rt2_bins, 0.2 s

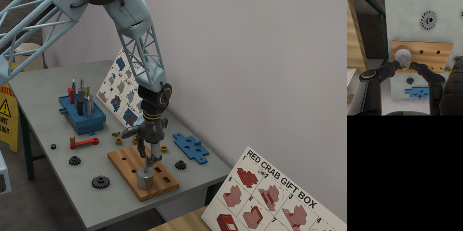R 639 2 160, 0 7 -100, 1 100 7, 25, tips 0 -26 176, 30 125 157, 0 23 178, -30 125 157. Base. Camera 86 -879 973, 51 69 -52, 83 -54 10

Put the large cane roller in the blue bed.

0 128 128 124 128 128 128 217 128 125 129 128 130 126 128 133 130 128 129 126 128 128 128
